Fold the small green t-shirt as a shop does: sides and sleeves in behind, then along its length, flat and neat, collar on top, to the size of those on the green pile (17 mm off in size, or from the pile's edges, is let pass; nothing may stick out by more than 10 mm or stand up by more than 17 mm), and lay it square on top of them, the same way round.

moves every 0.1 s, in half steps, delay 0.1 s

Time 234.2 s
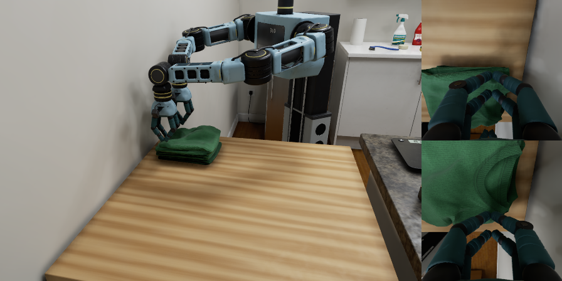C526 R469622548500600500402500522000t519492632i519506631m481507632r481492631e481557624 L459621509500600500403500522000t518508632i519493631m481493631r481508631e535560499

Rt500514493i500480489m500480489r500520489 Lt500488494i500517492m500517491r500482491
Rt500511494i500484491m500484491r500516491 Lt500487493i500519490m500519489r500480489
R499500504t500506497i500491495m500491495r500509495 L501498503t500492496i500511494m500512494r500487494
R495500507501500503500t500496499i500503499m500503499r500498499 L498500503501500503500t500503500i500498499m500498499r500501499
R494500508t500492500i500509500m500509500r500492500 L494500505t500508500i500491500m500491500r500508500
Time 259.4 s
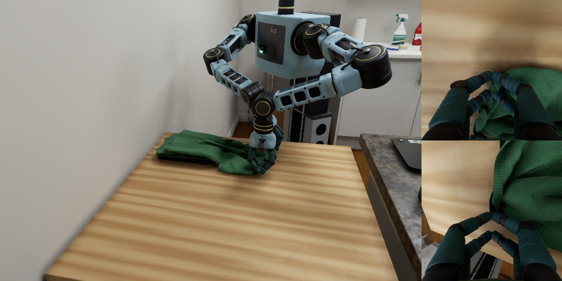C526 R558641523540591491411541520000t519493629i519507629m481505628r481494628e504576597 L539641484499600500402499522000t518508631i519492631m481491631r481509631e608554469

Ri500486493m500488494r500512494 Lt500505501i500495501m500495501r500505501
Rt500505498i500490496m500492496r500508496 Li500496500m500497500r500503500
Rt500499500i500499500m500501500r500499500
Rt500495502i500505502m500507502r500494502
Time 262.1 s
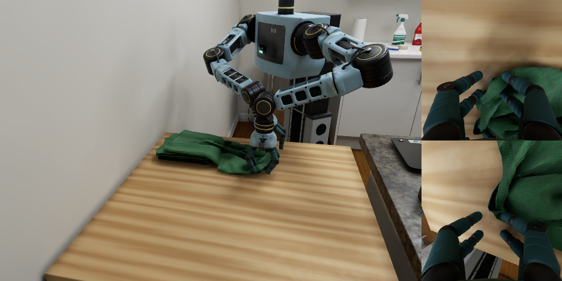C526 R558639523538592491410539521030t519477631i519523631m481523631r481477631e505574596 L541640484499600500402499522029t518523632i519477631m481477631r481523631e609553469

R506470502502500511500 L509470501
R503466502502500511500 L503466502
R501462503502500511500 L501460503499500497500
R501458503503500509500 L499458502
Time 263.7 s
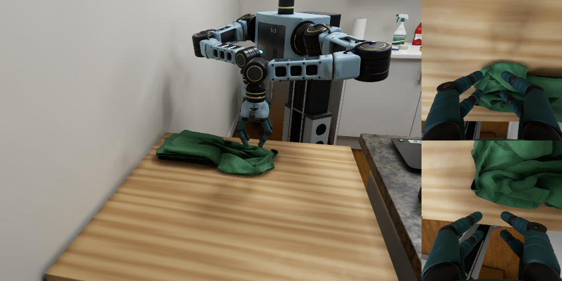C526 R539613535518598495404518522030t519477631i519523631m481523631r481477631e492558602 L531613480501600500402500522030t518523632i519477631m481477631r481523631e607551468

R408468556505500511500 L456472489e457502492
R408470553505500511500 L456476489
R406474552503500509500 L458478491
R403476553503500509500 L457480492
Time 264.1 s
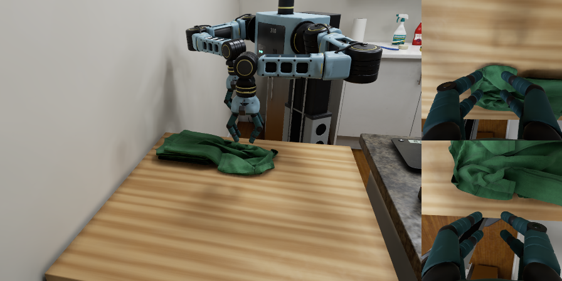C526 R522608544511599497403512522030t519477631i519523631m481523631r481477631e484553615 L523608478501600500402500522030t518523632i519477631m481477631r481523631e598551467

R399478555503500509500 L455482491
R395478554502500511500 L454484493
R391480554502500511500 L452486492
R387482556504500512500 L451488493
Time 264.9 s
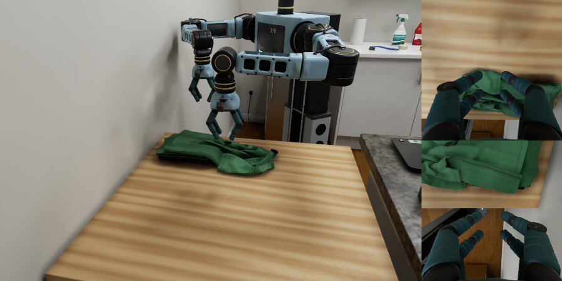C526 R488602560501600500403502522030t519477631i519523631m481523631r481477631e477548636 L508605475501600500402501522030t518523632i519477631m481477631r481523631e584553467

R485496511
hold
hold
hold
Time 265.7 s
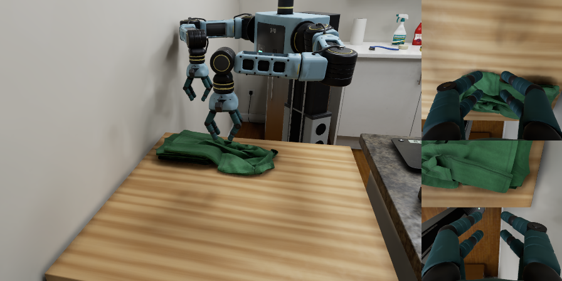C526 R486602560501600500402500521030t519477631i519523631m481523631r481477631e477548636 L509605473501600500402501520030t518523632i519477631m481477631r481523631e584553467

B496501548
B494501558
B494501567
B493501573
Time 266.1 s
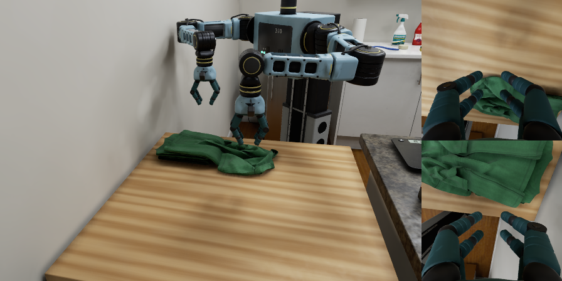C526 R496602544500600500400500504030t519477631i519523631m481523631r481477631e474548617 L533605463500600500400500503030t518523632i519477631m481477631r481523631e610553470

B493501578
B492502581
B493502582
B493501580
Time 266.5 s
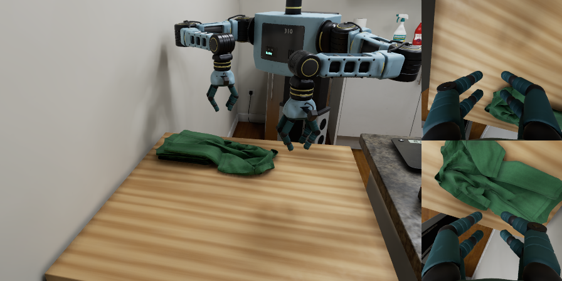C526 R514602526500600501402500481030t519477631i519523631m481523631r481477631e475548592 L568605455500600500402500481030t518523632i519477631m481477631r481523631e641553479

B493501577
B493501571
B494501563
B495501554
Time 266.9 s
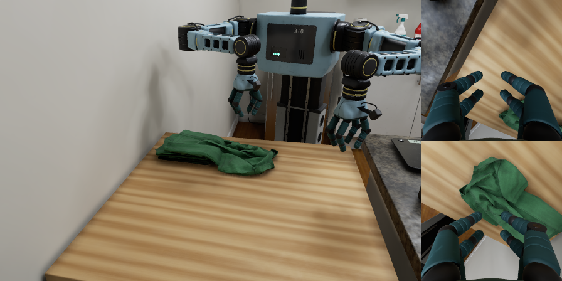C526 R532602514500600501408500461030t519477631i519523631m481523631r481477631e481548570 L600605456500600500408500461030t518523632i519477631m481477631r481523631e666553494

B497501544
B498501532
B498500519
hold
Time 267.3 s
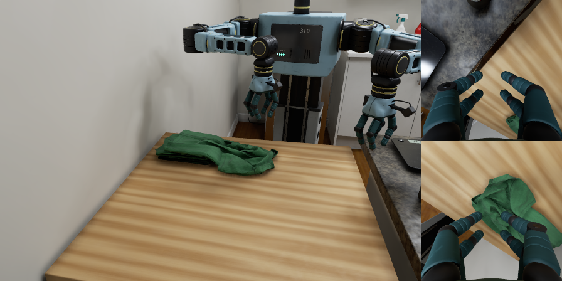C526 R542602509500600501412500452030t519477631i519523631m481523631r481477631e485548560 L615605458500600500412500452030t518523632i519477631m481477631r481523631e677553503

hold
hold
hold
hold
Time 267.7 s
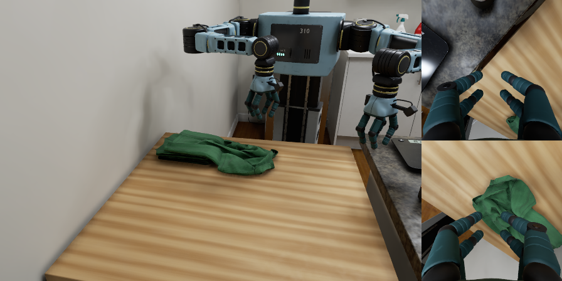C526 R542602509500600501412500452030t519477631i519523631m481523631r481477631e485548560 L615605458500600500412500452030t518523632i519477631m481477631r481523631e677553503

hold
hold
hold
R500500508500498500500t500502499i500498499m500497499r500502499 L483498504500508500500t500503500i500497500m500497500r500503500
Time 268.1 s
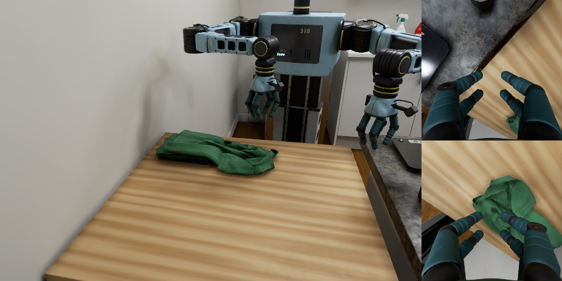C526 R542602509500600501412500452030t519477631i519523631m481523631r481477631e485548560 L615605458500600500412500452030t518523632i519477631m481477631r481523631e677553503

R503502514500496500500t500506498i500492498m500491497r500508498 L467498506500516500500
R505506519500494500500t500503499i500496499m500495499r500503499 L449500509500524500500i500497500
R506506523500492500500t500506499i500491498m500490497r500509498 L439500511500528500500
R506508525500490500500t500498501i500503501m500504501r500498501 L429502514500532500500
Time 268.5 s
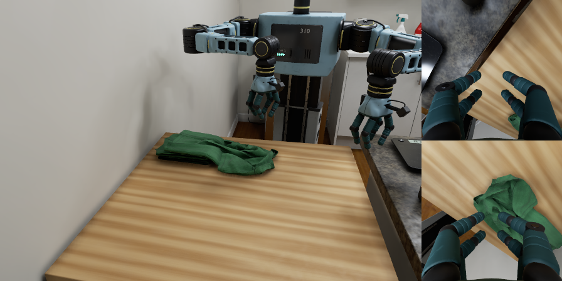C526 R543603511500600501414500450020t519481630i519518630m481517630r481482630e485548561 L609605459500600501408501461035t518526632i519474631m481474631r481526631e673554500

R507508527500490500500 L423504515498534500500
R509512527500488500500m500506502 L418506518498538500500
R509512529500488500500r500497501 L414506519498540500500
R509514529500488500500 L411508522500544500500
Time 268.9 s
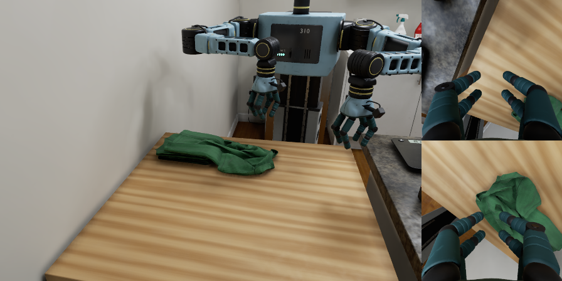C526 R544604514500600500416500445025t519479631i519520631m481520631r481480630e484549561 L598606461501600500402501478036t518526632i519474631m481474631r481526631e667555497

R509516527500488498500 L409510525500546500500
R509518527500486498500 L408512527500546502500
R508520525500486500500 L406512528500548502500
R510520522500486500500 L406512530499548502500
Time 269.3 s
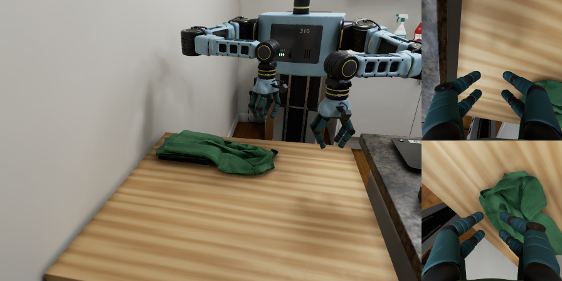C526 R545607518500600500421500439026t519479631i519521631m481521631r481479631e483550562 L584608464501600501400501503036t518526632i519474631m481474631r481526631e655557494

R509520518500486500500 L405514532498548500500
R510520516500486500500 L407516533498548500500
R508522516500486500500 L408518535500548500500
R508524516500486500500 L412520536500548502500
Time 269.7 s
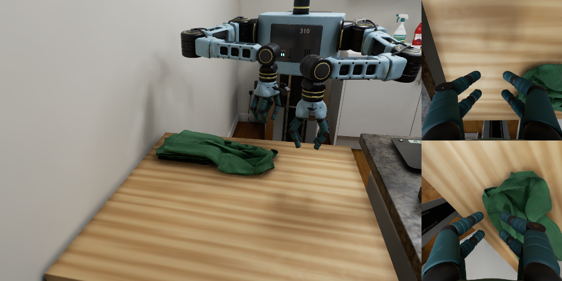C526 R547611521500600500426500432026t519479631i519521631m481521631r481479631e483552563 L567611469501600500405501532036t518526632i519474631m481474631r481526631e640558492

R508526515500486500500 L415522538500548502500
R507526513500486498500 L419526541499546502500
R507528513500488498500 L422528542499544502500
R507528511500488500500 L426528541498542500500
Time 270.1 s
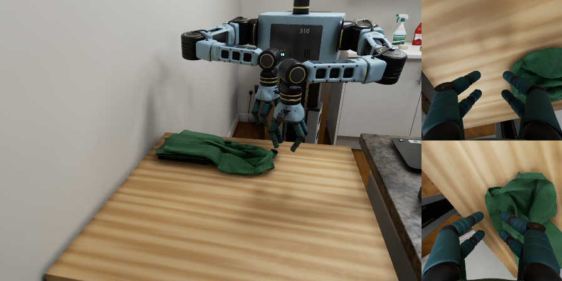C526 R548615523500600500432500427026t519479631i519521631m481521631r481479631e483554563 L553615475501600500417500556036t518526632i519474631m481474631r481526631e628560493

R507526511500488500500 L432526540498540500500
R506524507498490500500 L437526538500536500500
R505524505498490500500 L443524537500534502500
R505522505498492500500 L451524533500530502500
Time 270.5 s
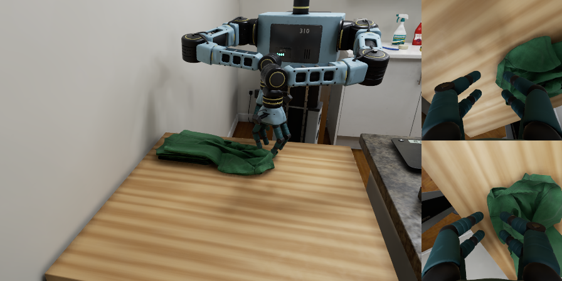C526 R549619524500600500436500423026t519479631i519521631m481521631r481479631e484556562 L543619481501600500430501572036t518526632i519474631m481474631r481526631e617561496

R505518503500492500500 L458520529499526502500
R503512503 L472514521
hold
L495500505500504500500
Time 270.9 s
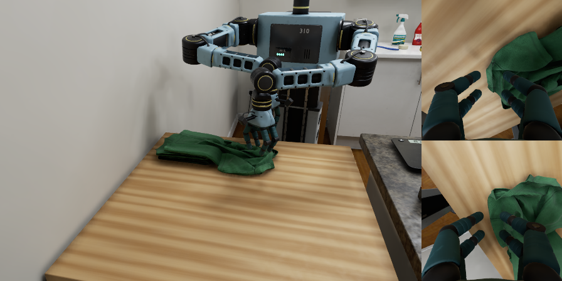C526 R549622524500600500439500421026t519479631i519521631m481521631r481479631e484557562 L537622485500600500439500579036t518526632i519474631m481474631r481526631e613562498

R502500501 L500498502
hold
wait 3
R504498501 L504498501
hold
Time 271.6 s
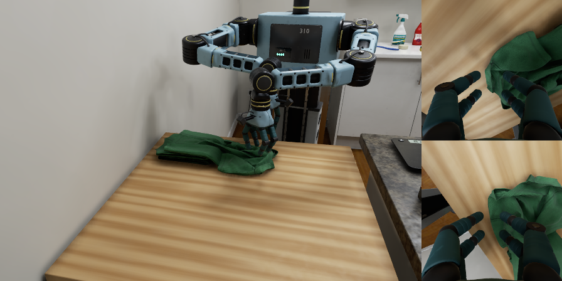C526 R549622524500600500439500421026t519479631i519521631m481521631r481479631e484557562 L537622485500600500440500580036t518526632i519474631m481474631r481526631e612562498

hold
hold
hold
R498508500 L500508502t500498500i500502500m500502500r500498500
R496516501 L502516501m500501500r500499500
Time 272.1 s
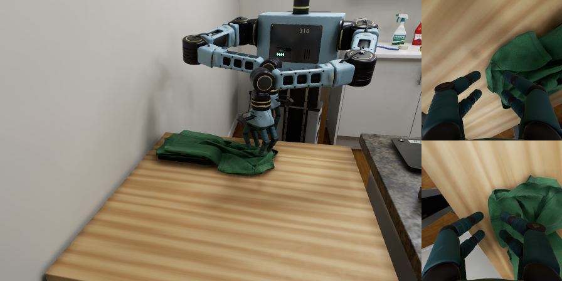C526 R550622524500600500439500421026t519479631i519521631m481521631r481479631e484557562 L537622485500600500440500580035t518526632i519474631m481474631r481526631e612562498

R492526500 L502526501t500495499i500507499m500507499r500494499
R491530498 L502530501t500498500i500501500m500501500r500499500
R491536498 L502536501t500500499m500501500
R491540498 L502540501t500501500i500499500r500501500
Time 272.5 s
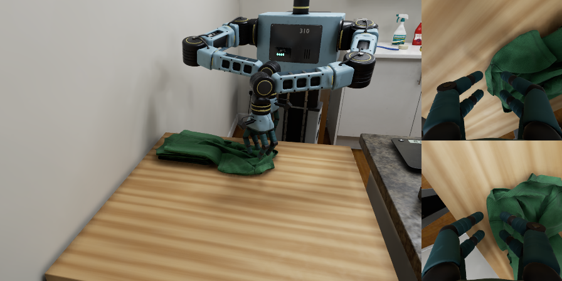C526 R548627524500600500439500421026t519479631i519521631m481521631r481479631e484559563 L537627484501600500440500580029t518523631i519477631m481477631r481523631e612564499

R494542500 L503542503
R494544500 L502542501
R498544499 L502542501
R500544498 L502542501
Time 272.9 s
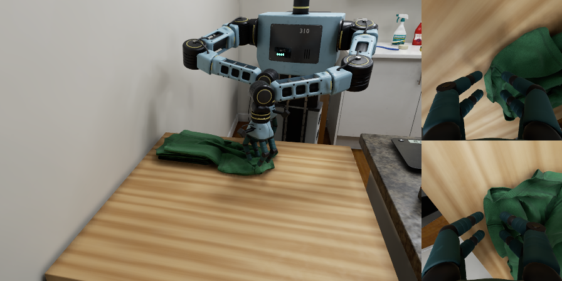C526 R547634523500600500439500421026t519479631i519521631m481521631r481479631e484562563 L537634485501600500440500580030t518523631i519477631m481477631r481523631e611567500

R500540500 L502540501
R500538500 L502538501
R500534502 L503534503
R500528502 L502528501
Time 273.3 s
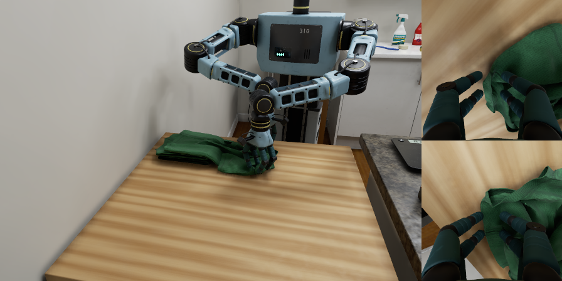C526 R547640523500600500439500421026t519479631i519521631m481521631r481479631e485565563 L537640484501600500440500580030t518523631i519477631m481477631r481523631e610569501

R500518502
L500508502
hold
hold
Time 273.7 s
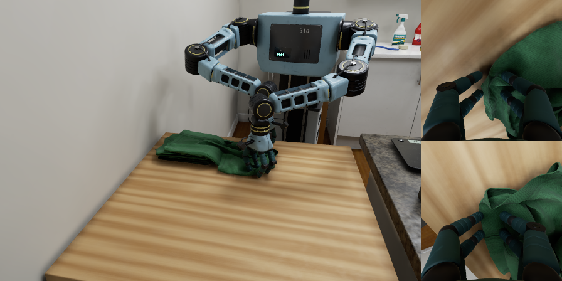C526 R547643523500600500439500421026t519479631i519521631m481521631r481479631e486566563 L537643485500600500440500580030t518523631i519477631m481477631r481523631e610570502

R502500501 L502500501
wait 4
R500500502
R500502502 L502502501t500499500
R500504502 L502504501
R500506502
R500508502 L502504501
hold
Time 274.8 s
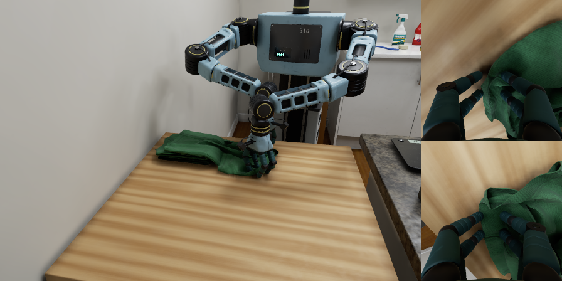C526 R547643523500600500439500421026t519479631i519521631m481521631r481479631e486566563 L537643485500600500440500580029t519523631i519477631m481477631r481523631e610571502

L502504501
hold
L502506501t500501500
Ri500500501
Rm500501501
Ri500501501 Lt500501501
hold
R500506502
Rt500502499i500496499m500496499r500504499 Lt500499500i500504499m500504499r500496499
Rt500509498i500486496m500487496r500514496 Lt500492498i500515496m500515496r500486496
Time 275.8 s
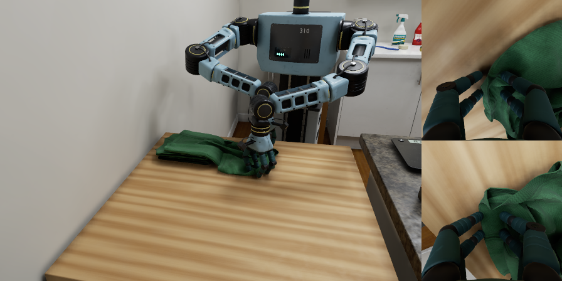C526 R547643523500600499439499421026t519479631i519521631m481521631r481479631e486566563 L537643485500600500440500580029t519522631i519477631m481477631r481523631e610571502

Rt500514495i500478491m500478491r500522491 Lt500485495i500524491m500524491r500477492
R502504501t500514495i500478491m500478491r500522491 Lt500485495i500522491m500523491r500478492
R502502501t500512495i500483492m500482492r500517492 Lt500488496i500516493m500517493r500484493
R502502501t500506499i500492498m500490497r500510497 L502502501t500496500i500505499m500507498r500493498
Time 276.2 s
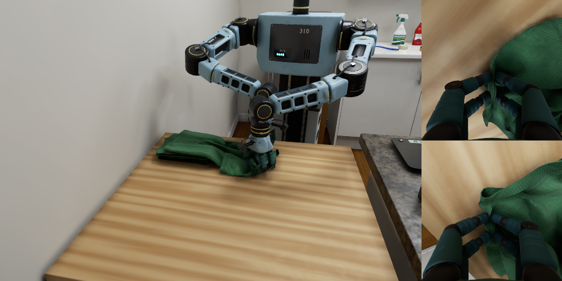C526 R547644523500600500439500421001t519489628i519506626m481508627r481492627e486567563 L537644485500600500440500580000t519511627i519494626m481492627r481508627e610571502

Rt500503500i500497500m500494499r500505499 Lt500499501i500501501m500503500r500497500
R502504501t500501501i500499501m500497500r500502500 L502504501t500500502i500498502m500500501r500499501
R502506501i500501501m500499500r500501500 Lt500501501i500497502m500499501r500501501
Rt500499501i500502502m500500501r500500501 L502506500t500502502i500496503m500498502r500502502
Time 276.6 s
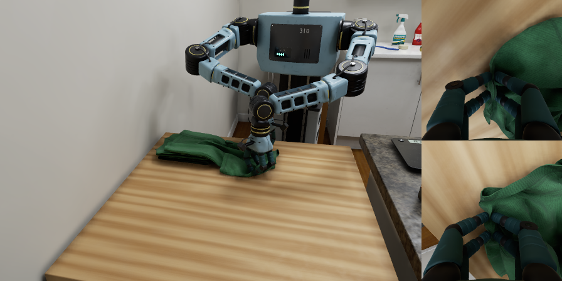C526 R547644523500600500439500421002t519489629i519507628m481509628r481491628e486567563 L537644485500600500440500580002t519510628i519492628m481491628r481509628e610571502

Ri500503502m500501501r500499501 Lr500503502
Rt500498501i500504502m500502502r500498501 Lt500503502i500497502m500497502
Rm500502502r500498501 Li500498501r500503501
R500506500t500498501i500505502m500504502r500497501 Lt500504502i500496501m500496501r500504501
Rt500497501i500507502m500505502r500496501 Lt500506502i500495501m500494501r500506502
Ri500507502m500506502r500496501 Li500494501m500493501
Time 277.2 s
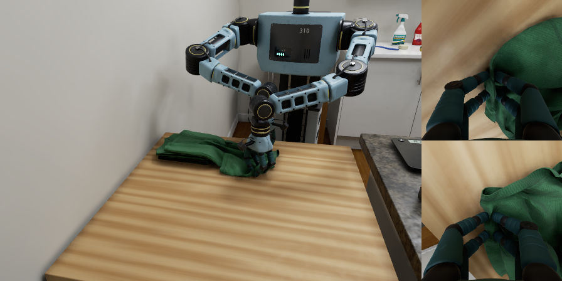C526 R547644523500600500439500421005t519488630i519509629m481509629r481488630e486567563 L537643485500600500440500580008t519511629i519487630m481488630r481512630e610571502

Rt500496502i500508503m500507503r500496502 L502506501t500507502m500494501r500506501
R500506500i500508503m500508503 L500506502t500508502m500494501r500506501
Rt500500501i500501501m500501501r500501500 Lt500503501i500504499m500502500r500499500
R500506502t500507497i500491497m500491497r500511496 Lt500498500i500510497m500509498r500492498
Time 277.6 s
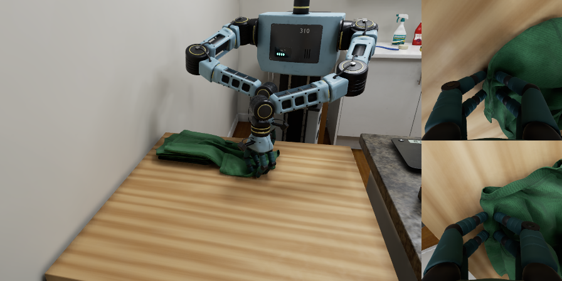C526 R547644523500600500439500421009t519487631i519512629m481511629r481487631e486566563 L537643484500600500440500580014t519513629i519484631m481484631r481515630e610571502

Rt500512494i500483492m500483492r500519491 Lt500492498i500518493m500517494r500484494
Rt500511495i500485493m500485493r500517492 Lt500488496i500521490m500522490r500479491
Rt500513494i500481490m500481490r500520489 Lt500488495i500519490m500520489r500481490
Rt500514493i500479489m500479489r500522488 Lt500490496i500515492m500517491r500484492
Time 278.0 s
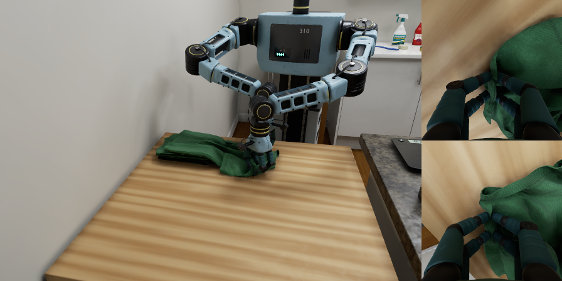C526 R547644523500600500439500421001t518490629i519507628m481507628r481491629e486567563 L537644485500600500440500580000t519509628i519493628m481492629r481507628e610571502

Rr500522487 Lt500488495i500519490m500520489r500480490
R500506502t500515493m500479488 Lt500487494i500520489m500521488r500480489
hold
L504506499r500479488
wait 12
R500494502500502500500 L504494499500498500500
R500482502500504500500 L501482498499496502500
R498468500499508502500 L501468498499494504500
R498454500499510502500i500479488 L500456498498494507500m500522487
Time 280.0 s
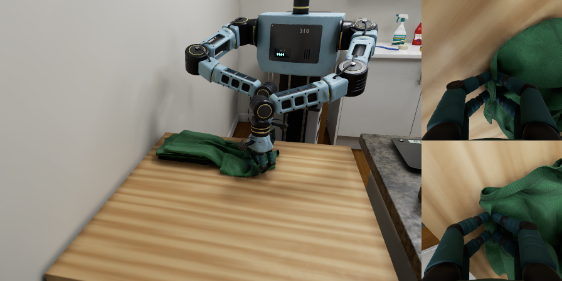C526 R547643523500600500438500422001t518490629i519507628m481507628r481492629e486566563 L537643484499600500439500579000t519509628i519493628m481492629r481507628e611570501

R499448502499510502500r500523487 L500448500498494507500
R497444503499510502500 L500444498498496507500
R496442501499510504500 L495440497498496507500
R493438498499512504500 L495440495498494507500
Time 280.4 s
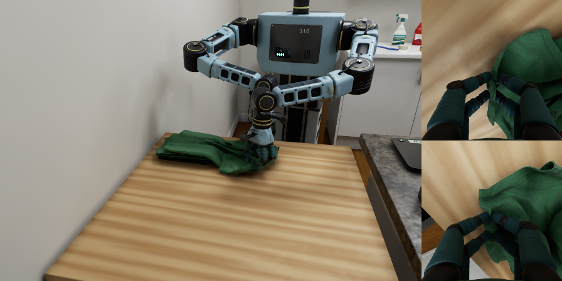C526 R546635523499600499434498425001t518490629i519507628m481507628r481492629e484562564 L537635484495600498437499578000t519509628i519493628m481492629r481507628e614567499

R491436498499514504500 L492436494498494509500
R489432499499514504500 L492434492498492509500
R487430499499514504500 L489432490496492509500
R487426497499514504500 L484430487496492509500
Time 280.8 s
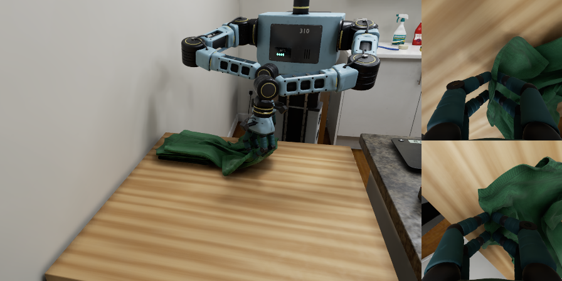C526 R544624522496600498428496430001t518490629i519507628m481507628r481492629e483557564 L535624482491600497434497575000t519509628i519493628m481492629r481507628e616563497

R483424496499514504500 L482428486496492509500
R483424496499516504500 L478426485497492511500
R479422497499516504500 L478426485497492511500
R479422497499516504500 L475424484497492511500
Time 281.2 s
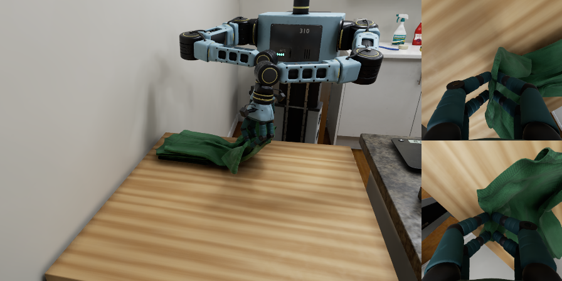C526 R542612522494600498423494436001t518490629i519507628m481507628r481492629e481551565 L532613480486599494431495572000t518509628i519493628m481492629r481507628e615558496

R476420496499516504500 L473424484497492511500
R476418496499516504500 L471422484497492511500
R474418496500516506500 L472420486497492511500
R475416498500516506500 L472420488497492511500
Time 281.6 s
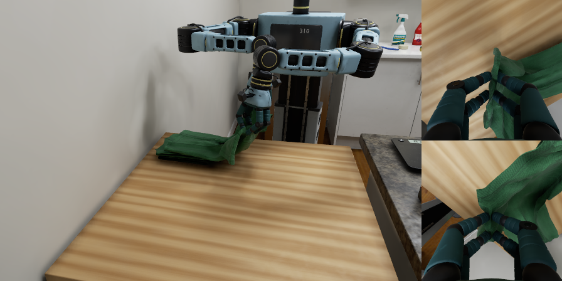C526 R538599521492600498418492444001t518490629i519507628m481507628r481492629e480545566 L527601477480598492428491569000t518509628i519493628m481492629r481507628e613553496

R475416500500518506500 L473420492495492512500
R476416502497518505500 L473420492495492512500
R476418502497518505500e498442515 L474420494495492512500
R474418502497516505500e499434519 L472420495497492511500
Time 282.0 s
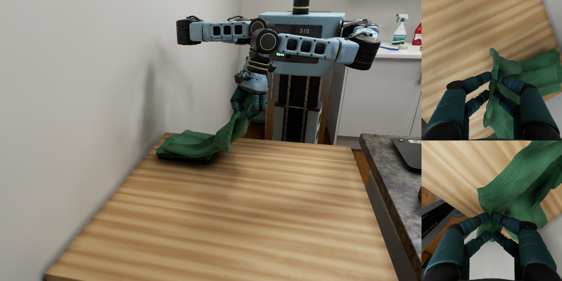C526 R533586520489599497413489452001t518490629i519507628m481507628r481492629e479539568 L522588475475596489426489566000t518509628i519493628m481492629r481507628e610547497

R471418501499516504500e502434518 L472422495497492511500
R474420502499516504500e503434522 L472420497497492511500
R474422502499516504500e505438521 L474422496495490512500
R476422502500516506500e508432525 L475424498495492512500
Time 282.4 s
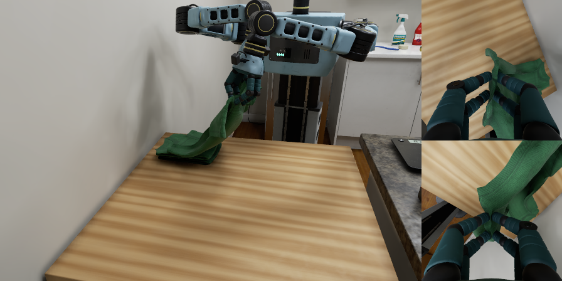C526 R528573520486599498409487460001t518490629i519507628m481507628r481492629e479528572 L517576474470594486424485563000t518509628i519494628m481492629r481507628e606541500

R476424504500516506500e513432526 L477424498495492512500
R478424503499516504500e515434527 L477428500496492509500
R480428503497514505500e517438527 L482430500496492509500
R482430502497514505500e518442524 L482430502496492509500
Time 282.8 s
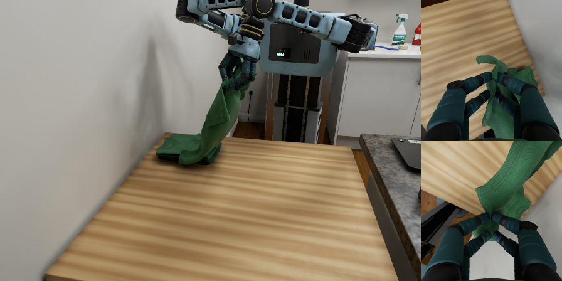C526 R524561521484599499407484468001t518490629i519507628m481507628r481492629e481517576 L513564473465592482422482560000t518509628i519494628m481492629r481507628e602535503

R484432504497514505500e517452520 L484432504496494509500
R487434505499514504500e519456518 L486436503496494509500
R489438505499512504500m500478488e521456519 L489438505496494509500
R489440505499512504500e524454521 L489442507496494509500
